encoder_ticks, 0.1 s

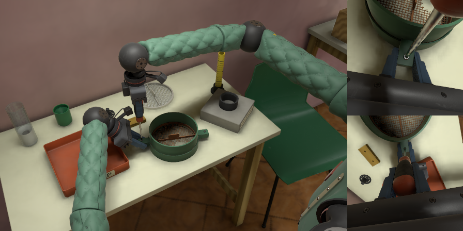R joints 95 20 -82 93 95 -99 -156, 774 69 194, 0 1 -100, -76 65 0, 28. L joints 71 35 -70 88 118 -91 -81, 774 68 28, -48 -51 -71, -73 69 0, 26. Torso joints 518. Camera 190 665 940, 43 -59 -68, -81 -59 -1
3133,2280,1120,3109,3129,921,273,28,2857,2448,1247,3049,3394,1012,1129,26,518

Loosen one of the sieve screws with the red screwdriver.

3135,2278,1116,3107,3130,916,274,0,2857,2448,1248,3050,3394,1013,1129,0,518
